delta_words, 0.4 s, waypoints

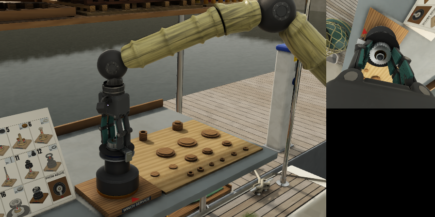R -137 487 1058, 1 100 0, -78 1 63, 52. Camera 684, 0 34 94, 100 -1 0

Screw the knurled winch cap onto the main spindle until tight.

R right 2 down 1 away 1 cw 1 open 10
